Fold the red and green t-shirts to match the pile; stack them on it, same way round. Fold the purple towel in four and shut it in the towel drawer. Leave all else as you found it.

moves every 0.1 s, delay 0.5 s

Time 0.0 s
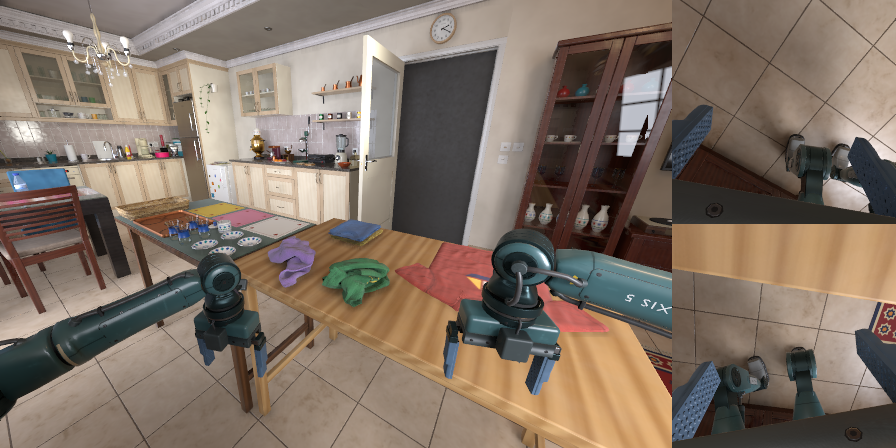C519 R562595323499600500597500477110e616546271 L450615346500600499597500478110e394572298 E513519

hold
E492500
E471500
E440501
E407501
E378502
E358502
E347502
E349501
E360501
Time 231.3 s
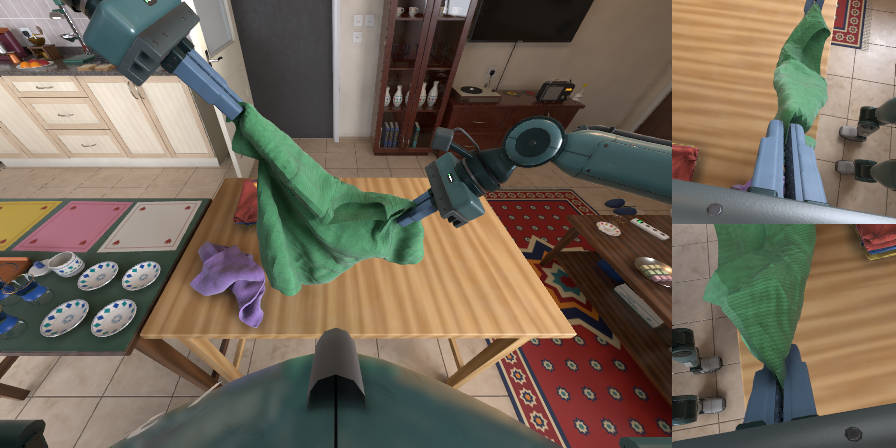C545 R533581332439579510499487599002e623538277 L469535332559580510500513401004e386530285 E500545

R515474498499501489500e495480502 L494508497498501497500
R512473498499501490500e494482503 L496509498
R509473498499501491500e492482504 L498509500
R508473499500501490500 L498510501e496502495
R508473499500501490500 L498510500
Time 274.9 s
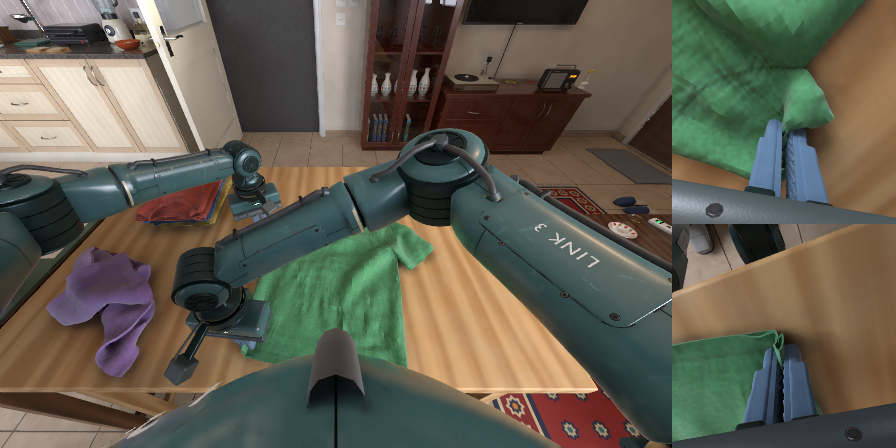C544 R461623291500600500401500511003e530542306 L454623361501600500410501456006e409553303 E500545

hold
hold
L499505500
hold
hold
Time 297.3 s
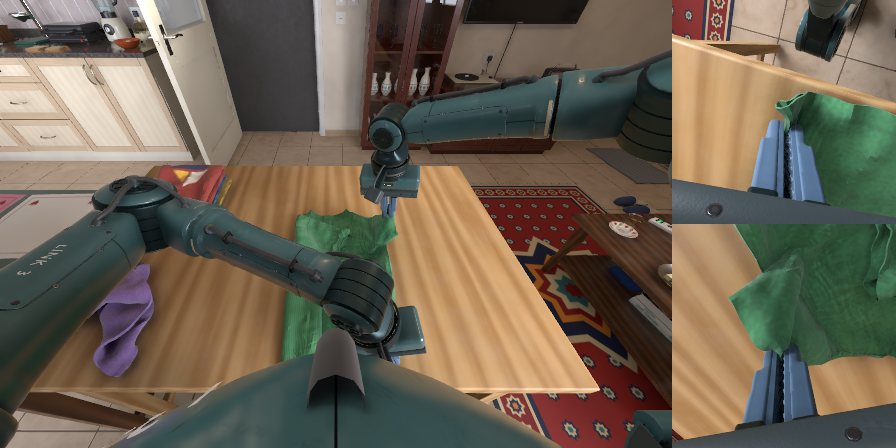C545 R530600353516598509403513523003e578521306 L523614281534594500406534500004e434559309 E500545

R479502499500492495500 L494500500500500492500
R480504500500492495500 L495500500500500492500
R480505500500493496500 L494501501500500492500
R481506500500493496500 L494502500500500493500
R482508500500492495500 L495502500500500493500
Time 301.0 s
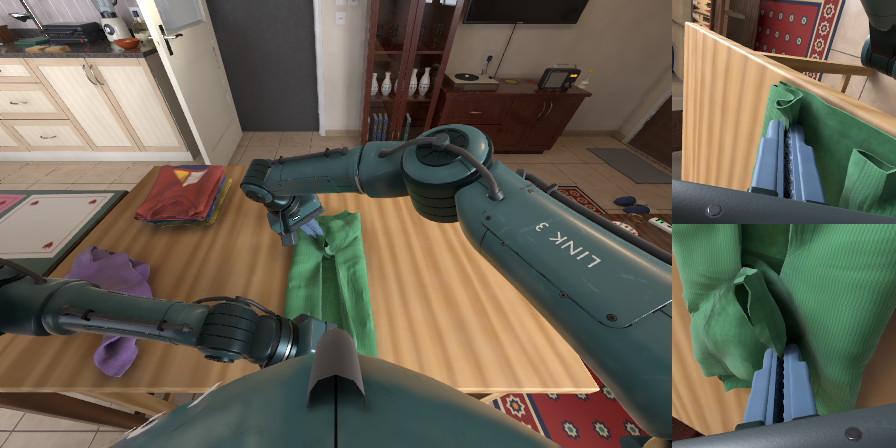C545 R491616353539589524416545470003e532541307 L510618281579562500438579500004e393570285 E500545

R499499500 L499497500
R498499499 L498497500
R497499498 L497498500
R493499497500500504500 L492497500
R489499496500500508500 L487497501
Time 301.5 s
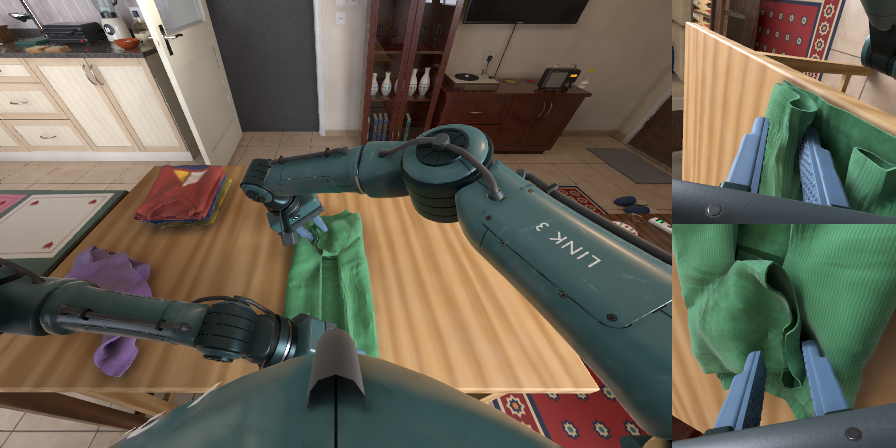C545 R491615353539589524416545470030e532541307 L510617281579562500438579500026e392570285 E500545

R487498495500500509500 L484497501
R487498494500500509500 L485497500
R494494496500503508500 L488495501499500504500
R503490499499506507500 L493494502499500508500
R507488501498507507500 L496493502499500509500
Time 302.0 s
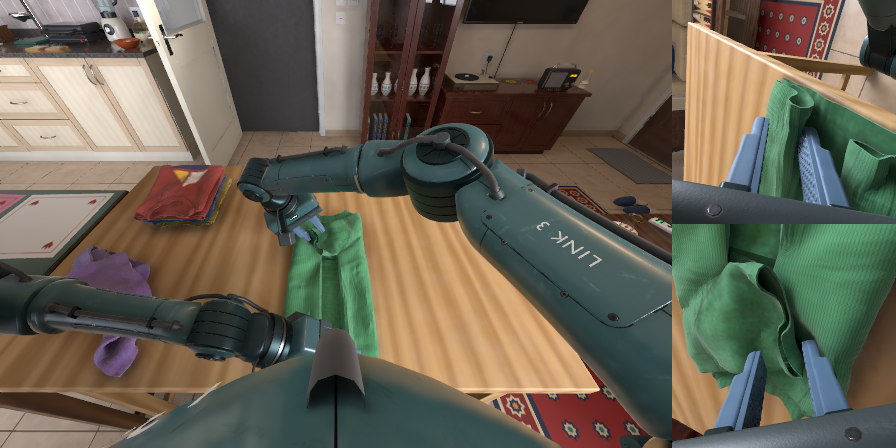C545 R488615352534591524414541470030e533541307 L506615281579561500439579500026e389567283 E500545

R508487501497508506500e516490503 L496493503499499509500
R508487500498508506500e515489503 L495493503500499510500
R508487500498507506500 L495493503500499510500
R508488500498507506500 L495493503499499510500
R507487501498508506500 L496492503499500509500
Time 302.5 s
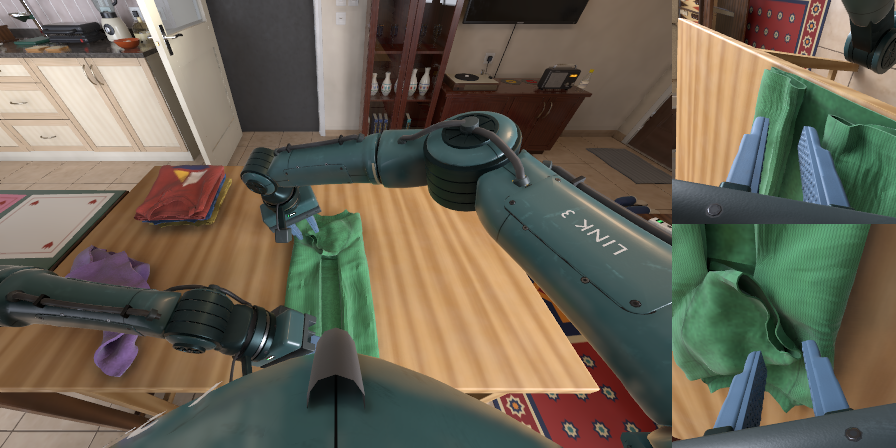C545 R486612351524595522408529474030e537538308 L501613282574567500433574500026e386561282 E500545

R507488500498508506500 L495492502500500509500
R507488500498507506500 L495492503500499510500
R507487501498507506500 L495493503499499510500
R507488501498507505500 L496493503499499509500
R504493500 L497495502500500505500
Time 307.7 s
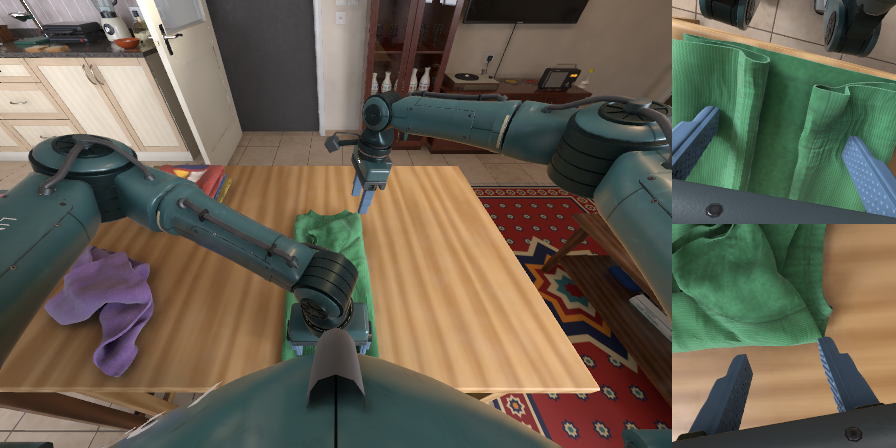C545 R516601364486599500482498598054e574535309 L499621287500600500400500500100e430545310 E500545

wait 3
L500502499
L500502496
L500502494
L500502493
L500502493
L500502493
L500502492
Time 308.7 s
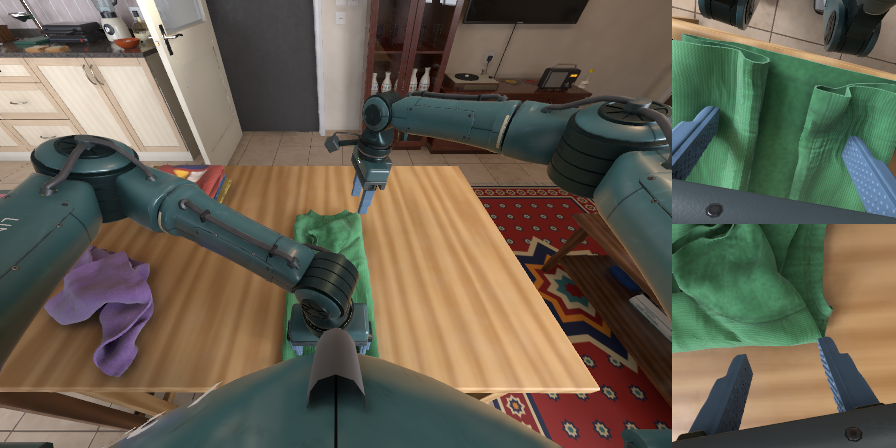C545 R516601364486599500482498598054e574535310 L499621287500600500400500500100e430545310 E500545

L499502492
L499502492
L500502493
L500502493
L500502492
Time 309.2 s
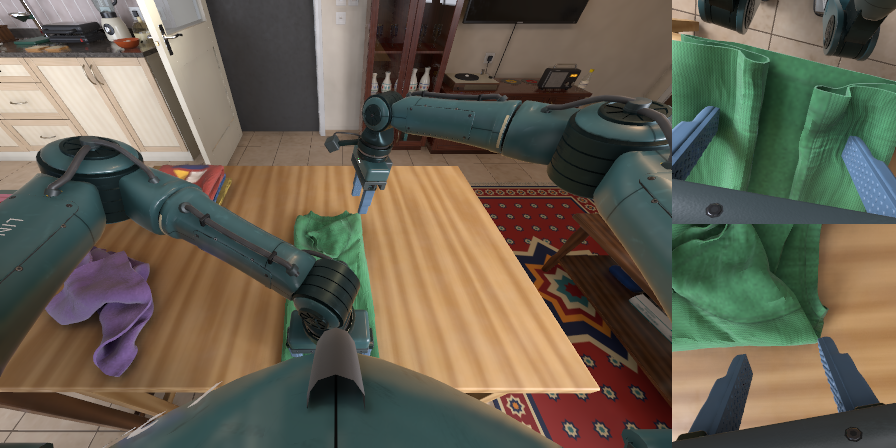C545 R516601364486599500482498598054e574535309 L499621284500600500400500500100e432546311 E500545

L500502494
hold
L500502498
hold
hold
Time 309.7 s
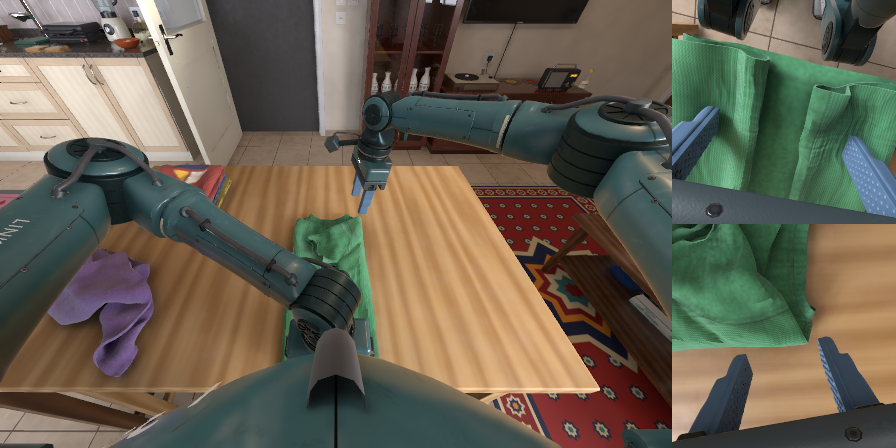C545 R516601364486599500482498598054e574535309 L499621281500600500400500500100e433546311 E500545

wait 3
R502501501500502500500 L498488500499496500490
R503502502500504500500 L497474501499492500490
R504503502499504500500 L496467503500490500490
R503503502499503500500 L495469505500490500464
R501502502499503500500 L492478514500489500500
R500501501 L490489524500486500500
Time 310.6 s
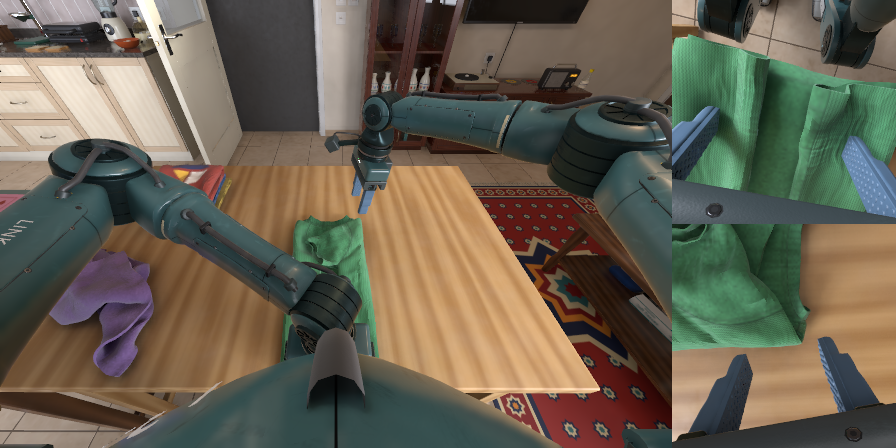C545 R516601364486599500482498598054e574535309 L499621280500600500400500500100e433546311 E500545

R500501501 L488495529500485500500
R500501501500501500500 L487496530500485500500
R500501501499502499500 L487496530500485500500
R500501501 L487496529500484500500
R500501501499501500500 L488495529500484500500e485495494
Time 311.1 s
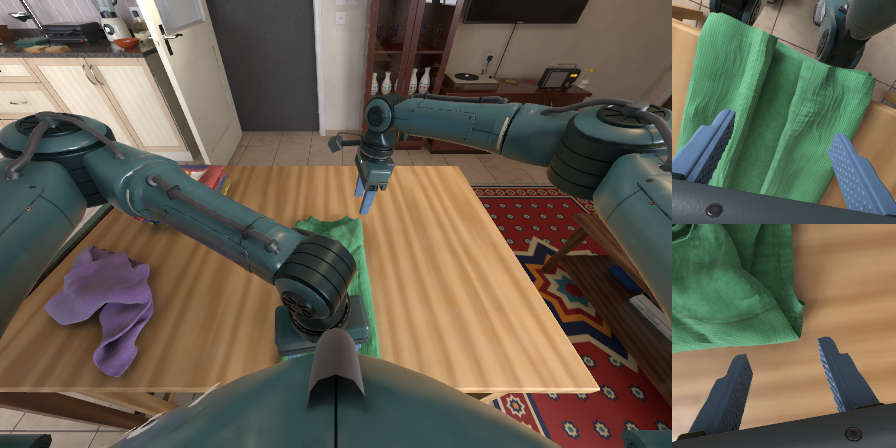C545 R517602365486599500489499599054e574536310 L496607284500600500402500480068e425538309 E500545

L488495530500485500500e486494494
R500501501499501500500 L488496530500485500500
R500502501499501500500 L487497529500485500500
L487495530501485500500
R500500500500501500500 L487495530501485500500
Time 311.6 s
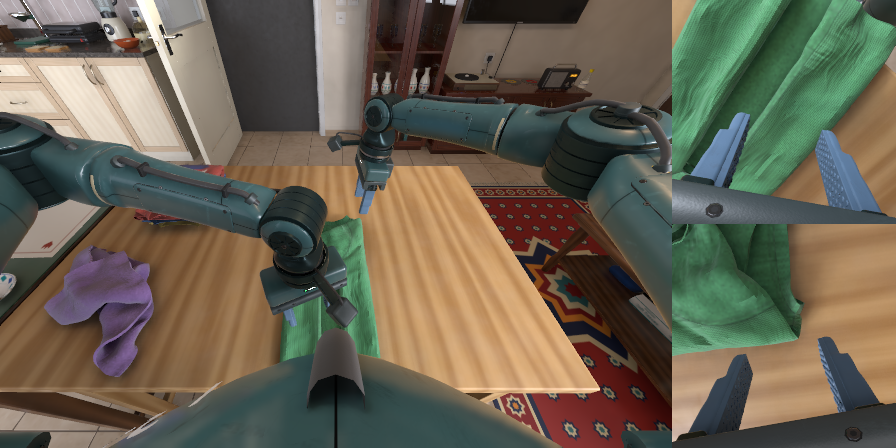C545 R517603365487599499491500600054e573537310 L489605300500600499412500453055e414537306 E500545

R500500500499502500500 L488495529500485500500
R500501501 L488495529500484500500
R500501501499501500500 L487496529500484500500
R500501501499501500500 L488496530500485500500
R499502501499502500500 L494500532499486499500e506499503
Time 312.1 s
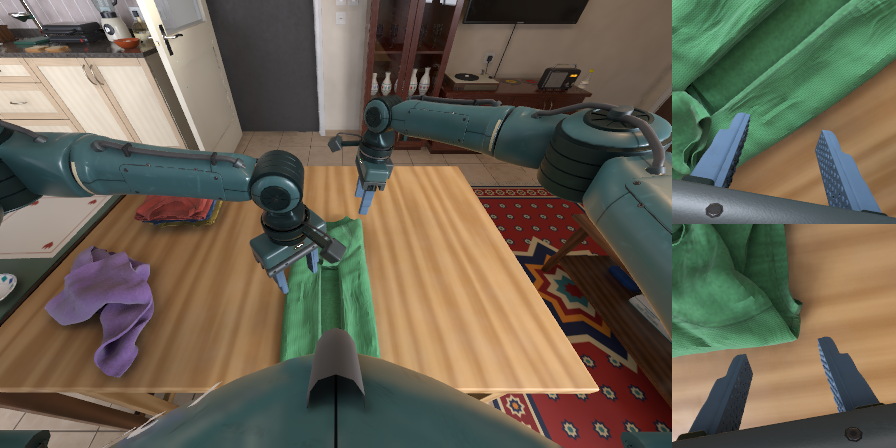C545 R517603366486599498492501600054e573537310 L483603314500600500426500433055e409536303 E500545

R497503502 L501505533498486498500
R497504502499501500500 L504507534498486497500
R497503502499501500500 L505507535498486496500
R497503502499502500500 L504507535497485496500
R497504502499502500500 L504507535497485497500
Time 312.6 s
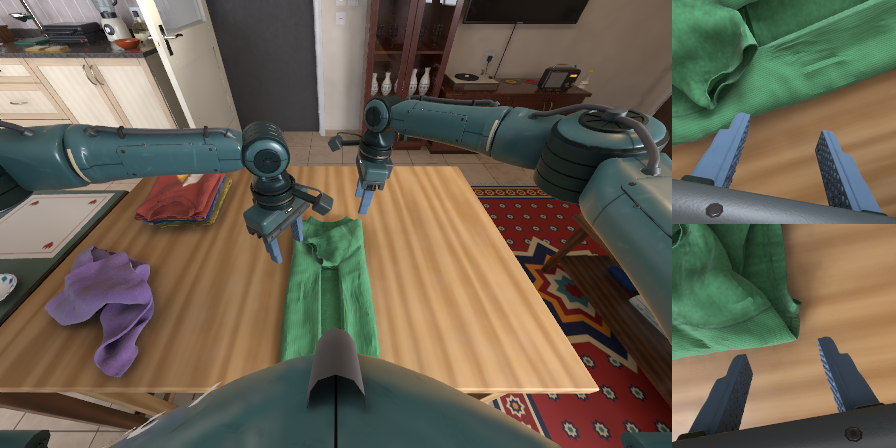C545 R517604366486599497495503600054e572538310 L476601330501600499448500415055e407536302 E500545

R497504502499501500500 L504508535498486497500
R497504502499501500500 L505507535498486497500e524505508
R497503502499501500500 L505507535498486497500
R497506502499501500500 L504508533498487497500
R498517502499501500500 L502520522499491498500
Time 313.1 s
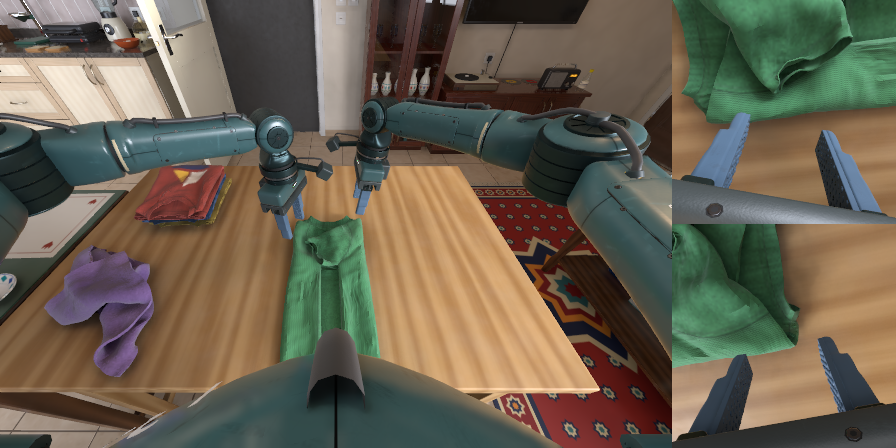C545 R516605367486599495498505600054e568540311 L478604350507600495475497403055e417540307 E500545

R499528502 L500529510500497499500
R500522502 L500522502
L500509500
hold
hold
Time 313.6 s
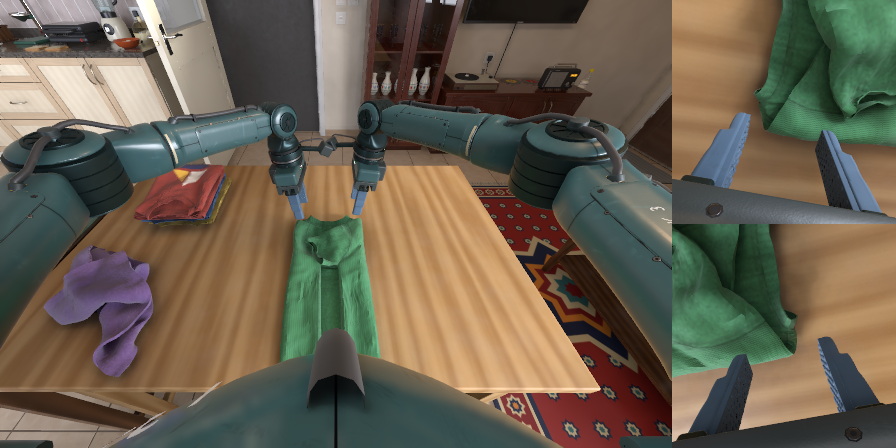C545 R514608368486599493500507600054e564543311 L480608367514599493499493400055e430545310 E500545

R500503498 L500502499
R500505496e503497500 L500504498
R500506496 L500505496
R500505497 L500505496500499501500
R500507497 L500506498
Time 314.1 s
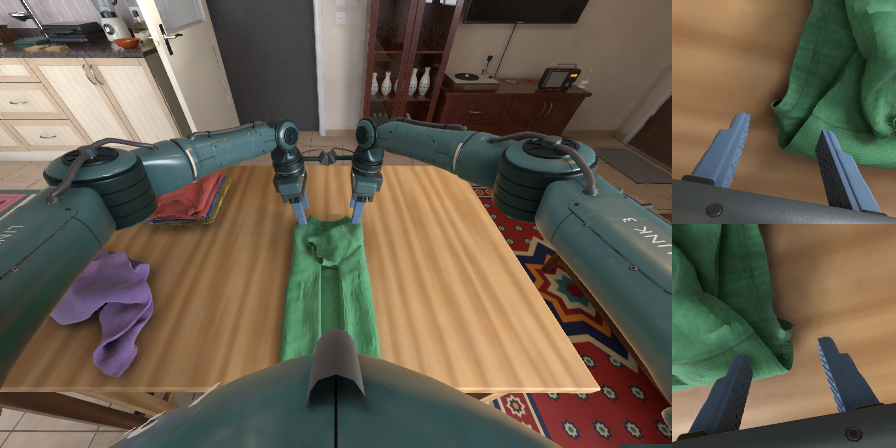C545 R514615369486599493500507600054e563546311 L480615368514599493500493400055e431549310 E500545

R500507499 L500506500500500500500
R500507500 L500507500
R499507500 L500507500
hold
hold
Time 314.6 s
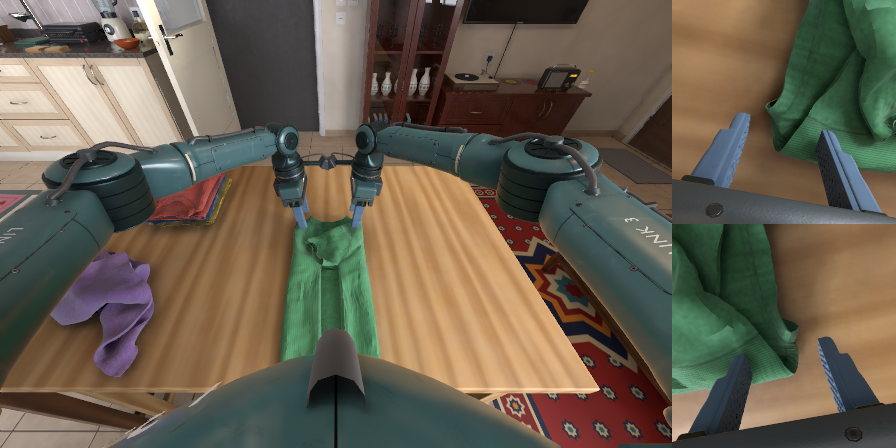C545 R514617367486599493500507600054e564546311 L480618367514599493500493400055e431549310 E500545

L500500500
hold
hold
hold
R500501500 L500501500
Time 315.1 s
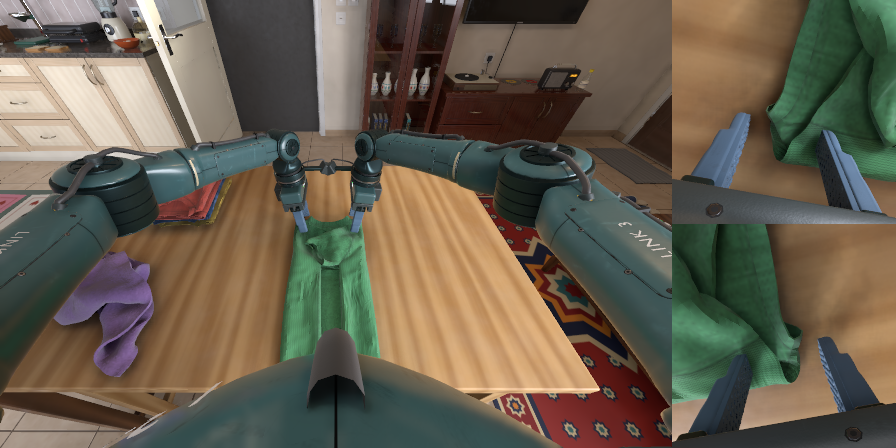C545 R514621367486599493500507600054e563548311 L480621367514599493500493400055e431551310 E500545

R500502500 L500502500
R500504500 L500504500
R500504500 L501504500
R500503500 L501504500
R500503500 L500504500
R499504500 L500504499
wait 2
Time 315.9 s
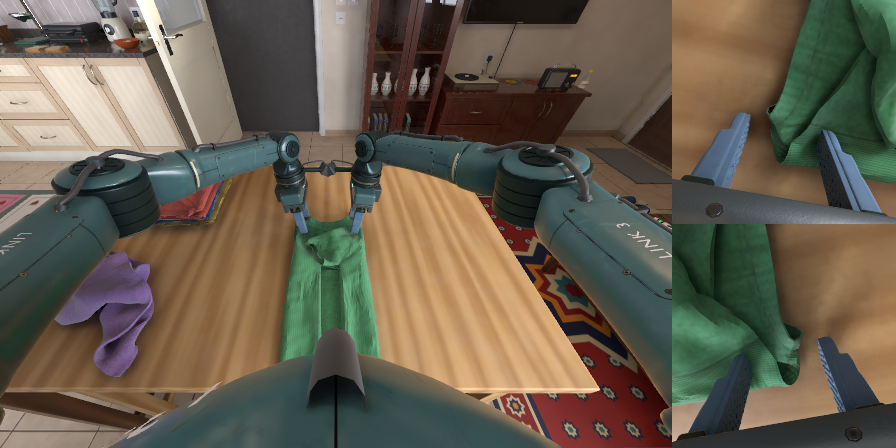C545 R514622367486599493500507600054e563549311 L480622367514599493500493400055e431552310 E500545

hold
R500504500 L500505500
hold
L500504499
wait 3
R500504499500500500460 L500504499499500500460
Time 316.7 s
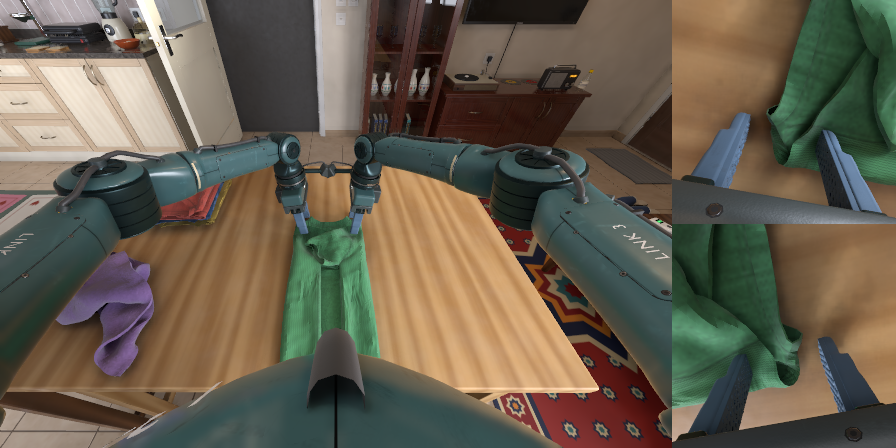C544 R514622367486599493500507600054e562549311 L481622367514599494500494400055e431552310 E500545

R500504497500500500460 L500504497499500500460
R500504494500500500460 L500504494499500500460
R500504494500500500460 L500504493500500500460
R500504495500500500490 L500504494500500500463
R501504495500500500490 L500504495
R501504494500500500492 L499504494
R501504493500500500492 L499504494
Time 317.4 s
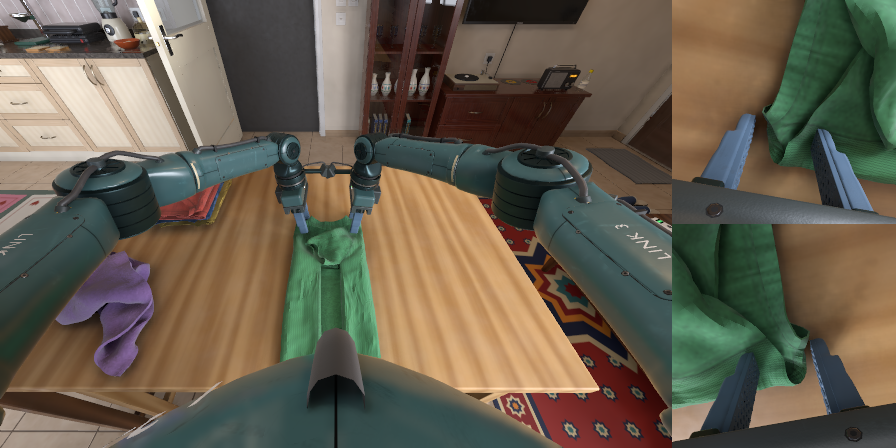C544 R513622366486599493500507600034e564549311 L481622366514599493500493400038e430552310 E500545

R501504494 L499505494
L499505496
R501504498
L499504499
hold
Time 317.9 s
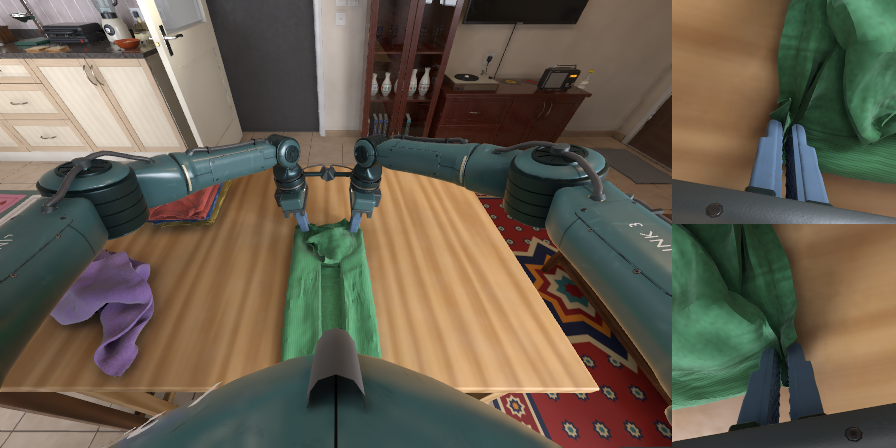C544 R513622363486599493500507600007e567548311 L481622363514599493500493400004e427552309 E500545

hold
L499505499
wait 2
R501497498502500499500 L499498498501500501500
R502490497503500499500 L498491497503500501500
R502485498504499500500 L498486497504499501500
R501482498505499500495 L498483497505500500500
R501481496507500500500 L499480496507500500500
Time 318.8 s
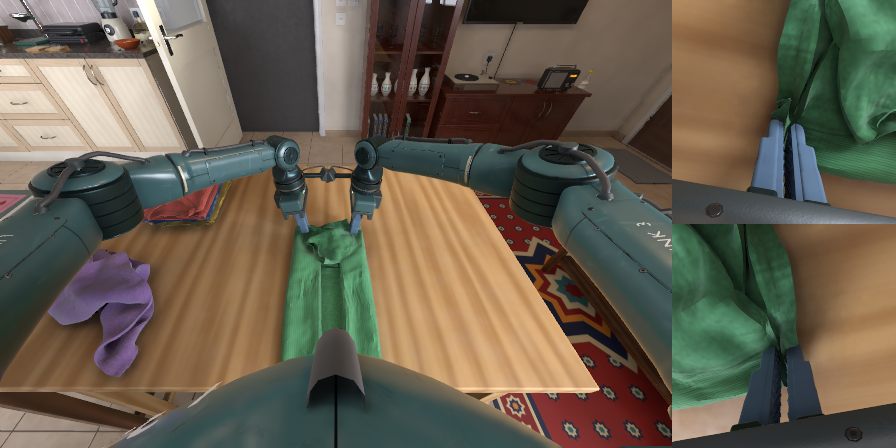C544 R513622362486599494500507600007e568548311 L481622362514599494500493400004e426552309 E500545

R501479494508500500500 L499478495508500500500
R500478493509500500500 L500477494509500500500
R500478493509500500500e515480495 L500478493509500500500e483484495
R500480492509500500500e514479494 L500481492510500500500e484484494
R501483490509500500500 L500483491510500500500
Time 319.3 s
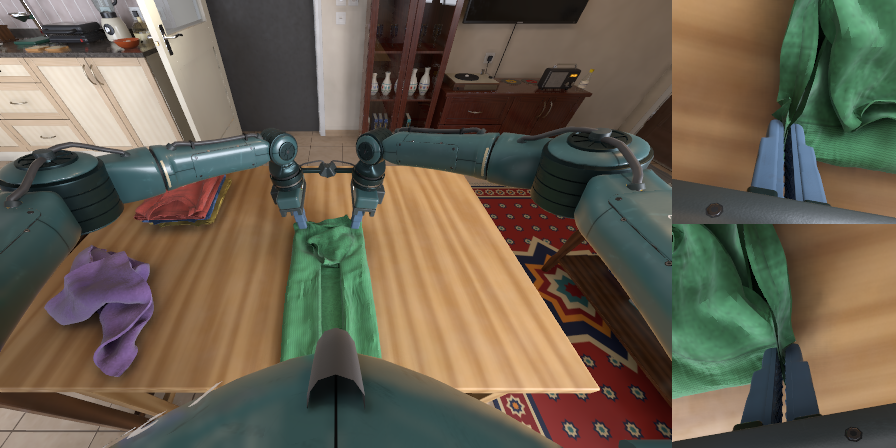C545 R514615360487599500499499600004e573543310 L480615360513599500500500400004e421548308 E500545

R500485490509500500500 L500485490509500500500
R500485490509500500500 L500484490509500500500
R500485489509500500500 L500485490509500500500
R500485489510500500500 L500485489510500500500
R501486488510500500500 L500486487510500500500
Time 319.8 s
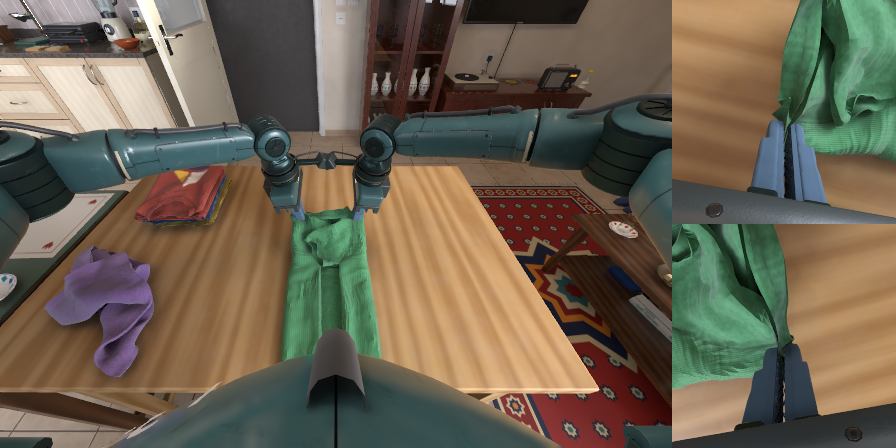C545 R514604357487598517500483598004e582533307 L480605357513598517500518402004e412541305 E500545

R500487485510500500500 L500486486510500500500
R500487484510500500500 L500487485510500501500
R500487484510500500500 L499488484510500501500
R501487485510500500500e505488494 L500487484510500500500
R501488485510500500500 L500488485509500500500
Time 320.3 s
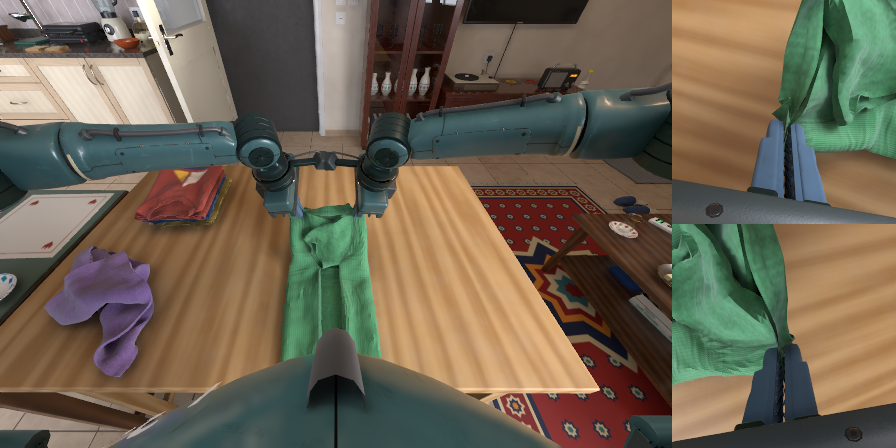C545 R514596351487593534500466594004e588526304 L480596351514593534500534406004e405536301 E500545

R500492490 L500492491506500500500
hold
hold
hold
hold
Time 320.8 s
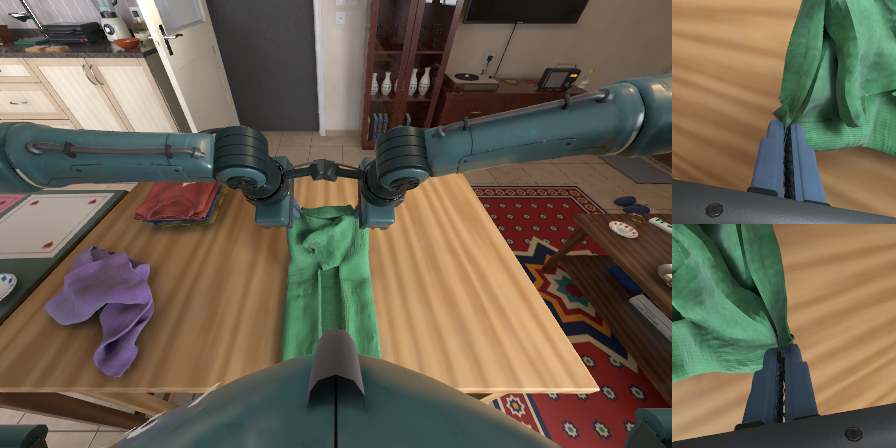C545 R514588342486584552500447585004e592520300 L480588342514584552500552415004e400533298 E500545

R500500500501500500500
hold
hold
hold
hold
hold
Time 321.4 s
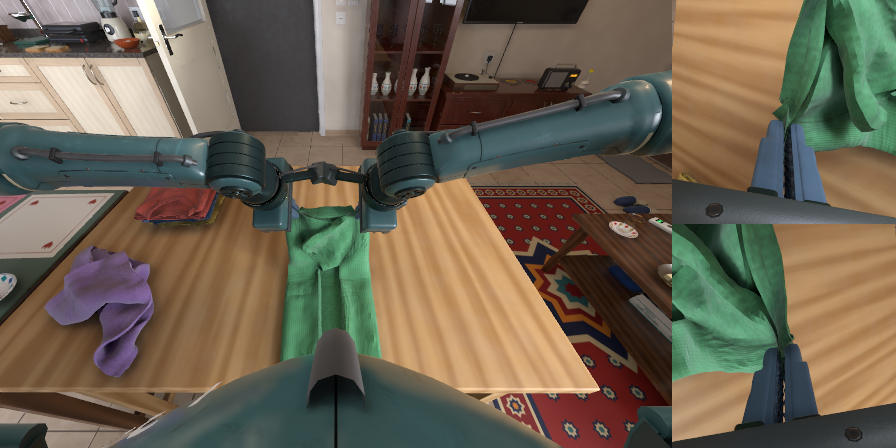C545 R514588341486583553500446584004e592519300 L480588341514583554500554416004e400532297 E500545

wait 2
R500500501
L500500501 B499500500
R500500502 L500500502 B498500500
R500500503 L500500503 B497500500
R501500505 L500500504 B496500500
R501500506 L500500506 B494500500
R501500507 L500500507 B493501500
R500500507 L500500508e502496501 B492501500
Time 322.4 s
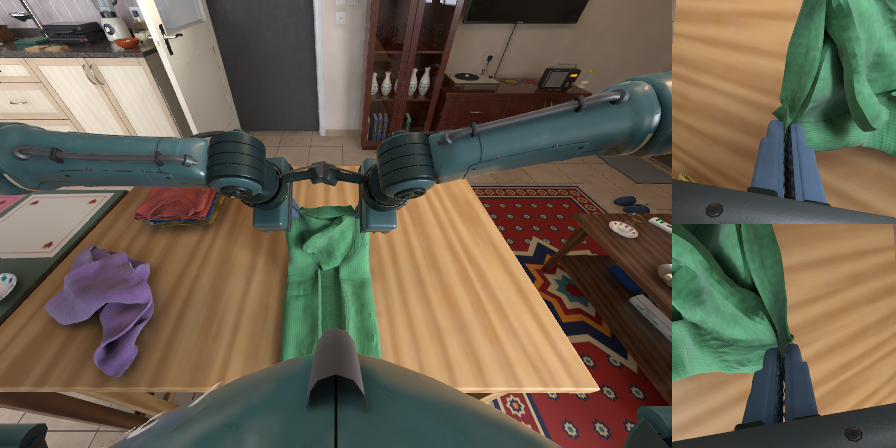C545 R514588342486583554500446584004e592519300 L480588342514583553500554416004e400532297 E500545

R500500509 L500500509 B491500500
R500500510 L501499510 B490500500
R501499511 L501500510 B489500500
R500499512 L500500511 B489501501
R500500513 L500500513 B488501501
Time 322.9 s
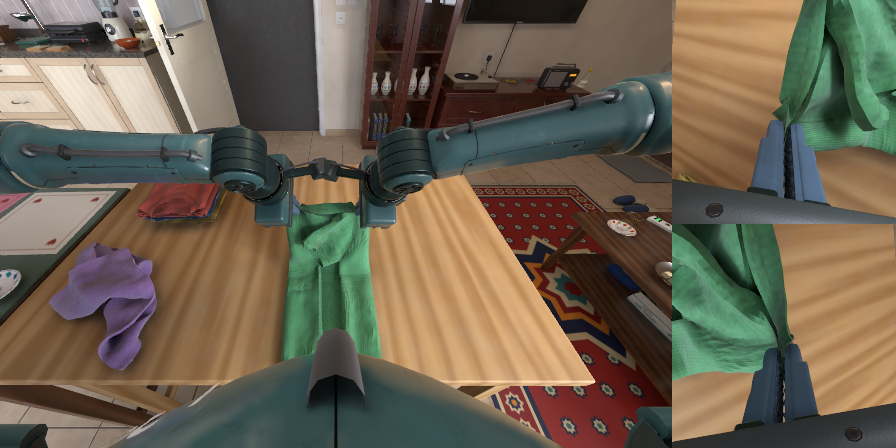C545 R514588345486583554500446584004e592520301 L480588345514583553500554416004e400533298 E500545

R501500513 L501499514 B487501500
R501500514 L501500514 B486500500
R501499515 L501499514 B485501500
R501499516 L500500516 B485501500
R500499516e495499502 L500500517 B484501500
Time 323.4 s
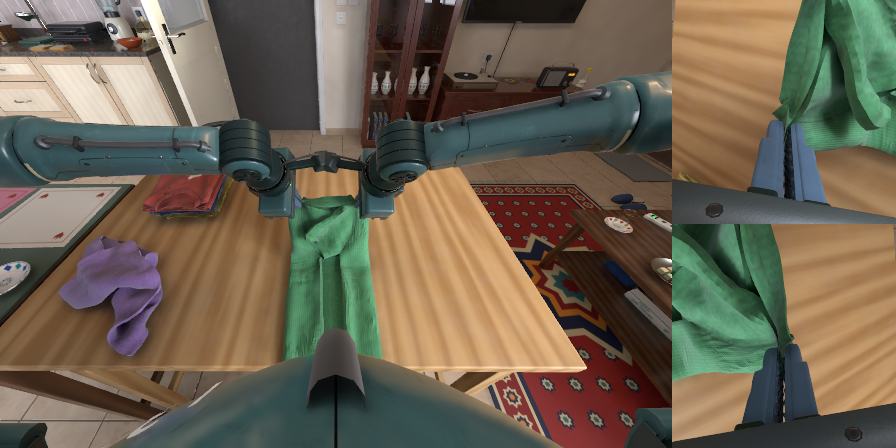C545 R514588350486583554500446584004e592521301 L481588350514583553500554416004e402532299 E500545

R501500516 L501500517 B484500500
R501500517 L502499516 B483501500
R501500517 L501500517 B483501501
R500500517 L500500517 B482501501
R501500518 L501500518 B482501500
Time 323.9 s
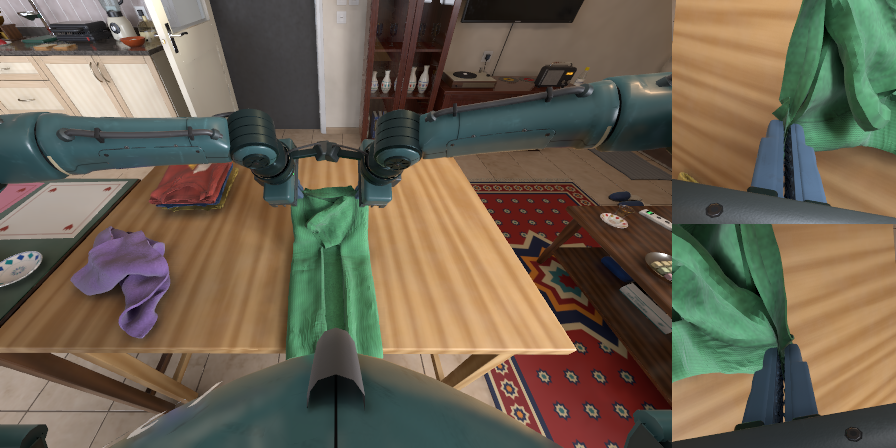C545 R515588359486583554500446584004e590522302 L481588359514583553500554416004e405533301 E500545

R501499518 L501499518 B483501500
R501499518 L501500518 B483501500
R501500518 L500500518 B482500500
R501500517 L501500517e509498504 B482500500
R501499517 L501499517 B483501501
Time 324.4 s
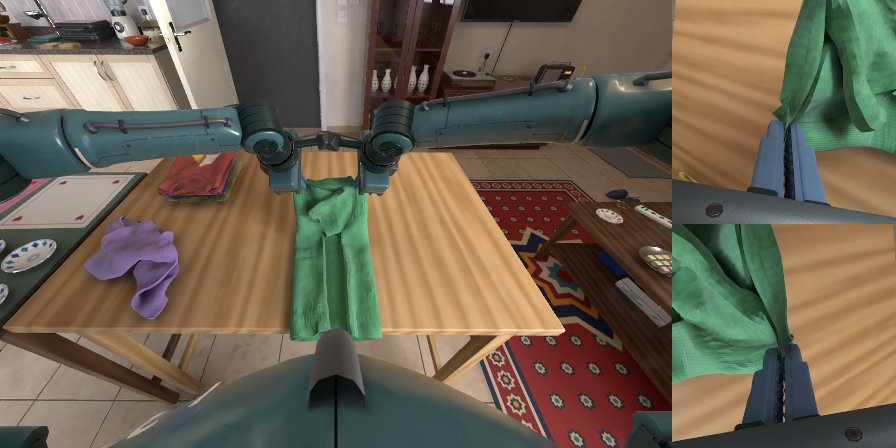C545 R515588368486583554500446584004e587524304 L482588368514583553500554416004e409534303 E500545

R501499518 L500500517 B484501501
R500500518 L500501517 B484501500
R501500516e491501503 L501500516 B484501500
R501500515 L502499515 B484501500
R501499515 L500499515 B485501500
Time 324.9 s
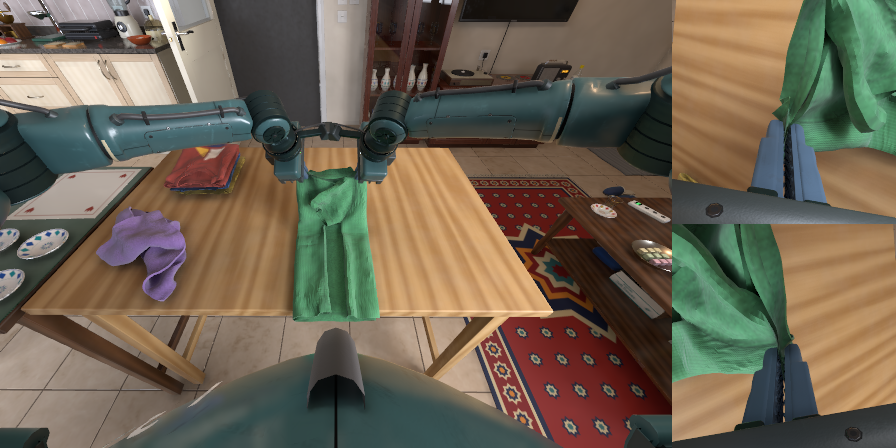C545 R516588377486583554500446584004e583526306 L482588377513583554500554416004e413534305 E500545

R501500515 L501500515 B485501500
R501499514 L501500514 B486500500
R500500513 L500500513 B487500501
R501500512 L500500512 B488500501
R501500511 L500500511 B490501500
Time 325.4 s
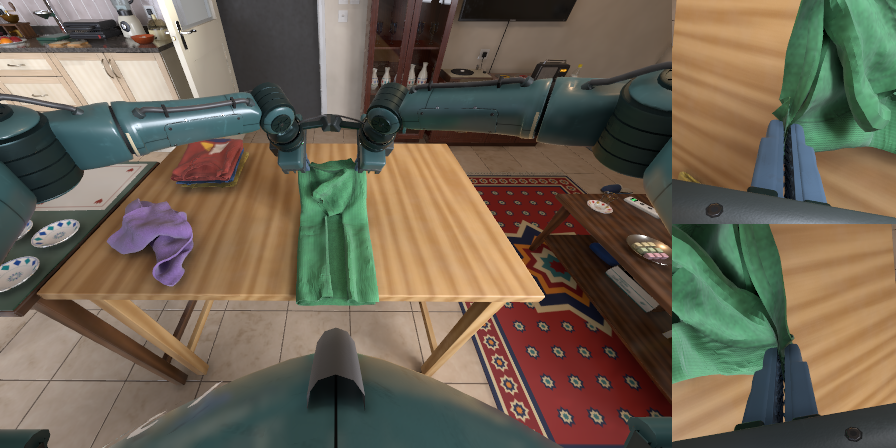C545 R516588386486583553500446584004e579528307 L483588386514583553500554416004e419536307 E500545

R500499510 L501500509 B490501500
R500500509 L501500509 B491501500
R500500508 L500500508 B492500500
R501500507 L500499507 B493500500
R501500506 L500500506 B494500500
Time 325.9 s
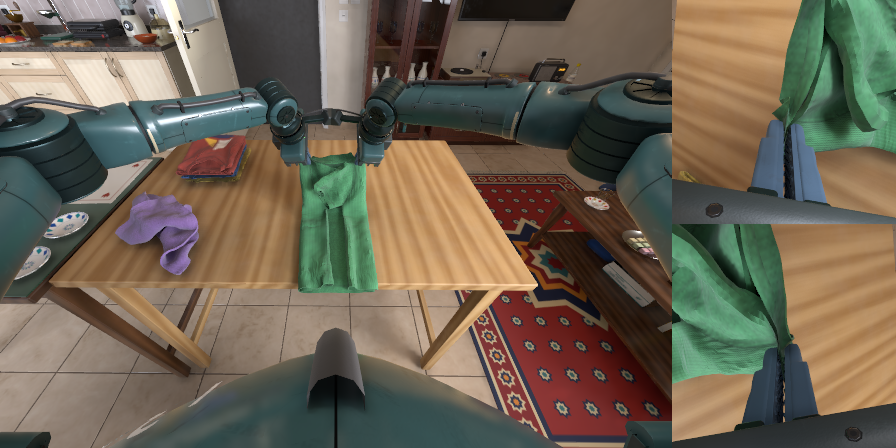C545 R517588392486583553500446584004e576530309 L483588392514583553500554416004e423537309 E500545

R500499505 L500500504 B495500500
R500500504 L500500504 B497500500
B498500500
R500500501
hold
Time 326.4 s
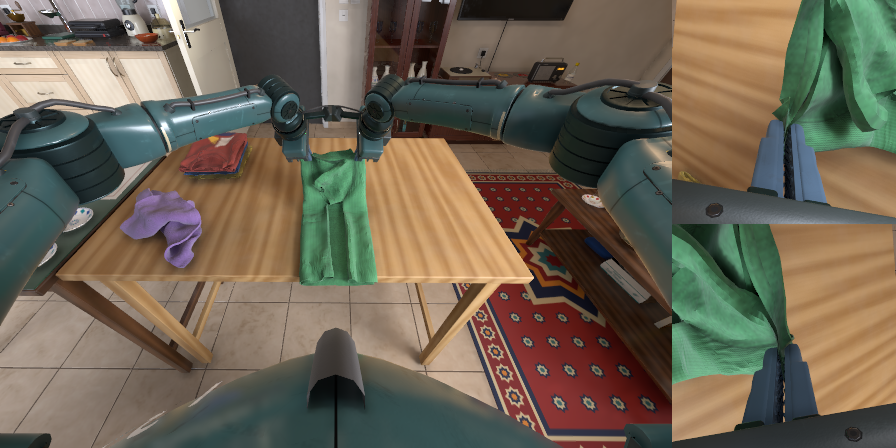C545 R517588396486583553500446584004e572532310 L483588396514583554500554416004e427538310 E500545

hold
R500499499501500500500 L500499499501500500500
R500495490505500500500 L501494490505500500500
R501490480509500500500 L501489481509500500500
R502487474510500500500 L502486475511500500500
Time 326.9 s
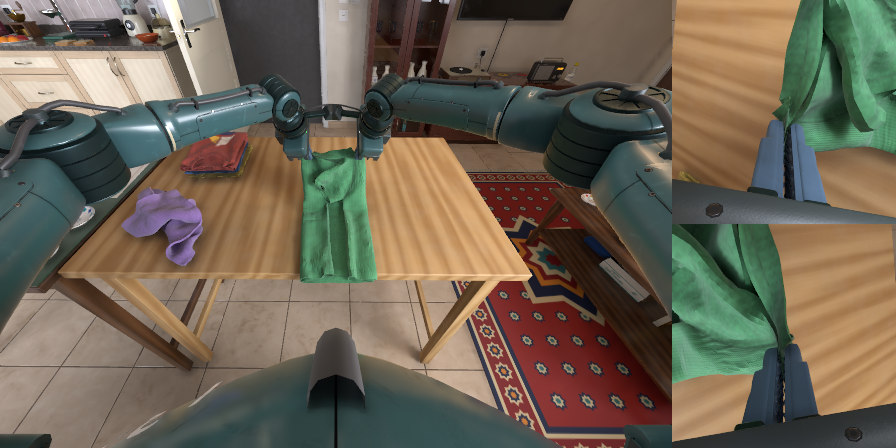C545 R517588398486583554500446584004e571532310 L483588397514583554500554416004e428538310 E500545

R501488474510500501500 L502487474510500500500
R500492476508500501500 L501492476508500500500
R500496477506500500500e514491493 L501496478506500500500
R501498478505500500500e511492494 L501498479505500500500
R501499478504500500500 L501498479504500500500
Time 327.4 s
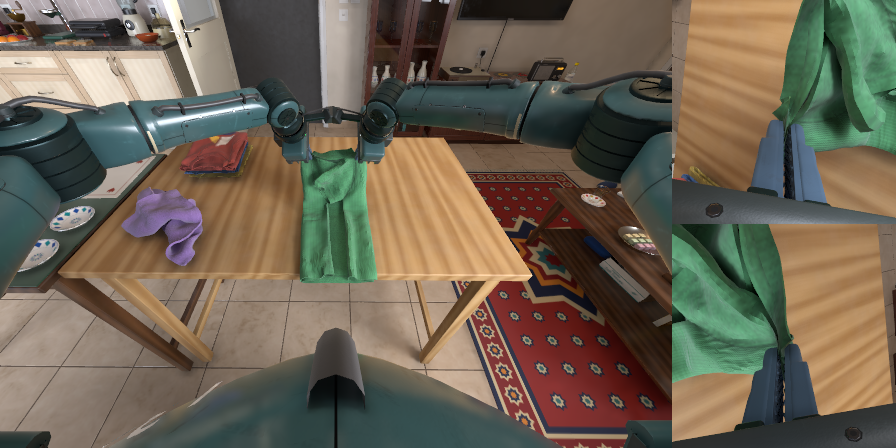C545 R517584391487577562500437578004e580528307 L484584391514577562500563422004e419536308 E500545

R502499479504500500500 L501498478504500500500
R501499478505500500500 L500499478505500500500e491496495
R501501479504500500500 L500502479504500500500e490499495
R501503479503500500500 L501503479503500500500e494502497
R501505479503500500500 L501505478503500500500
